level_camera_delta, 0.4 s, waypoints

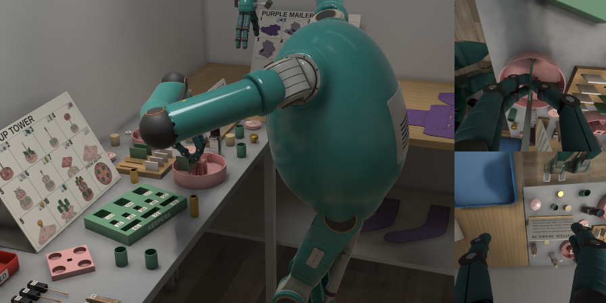R 51 603 2167, 0 100 0, -37 1 -93, 126, tips 0 -75 146, 12 74 147, -12 74 147. L -131 821 1726, 14 98 15, -92 7 37, 0, tips 0 8 144, 12 -7 146, -12 -7 146. Base. Camera 914, -2 42 91, 100 4 0

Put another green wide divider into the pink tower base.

R499501500499500501500 L501510500500500502500t500478486i500518490m500518491 B500500500
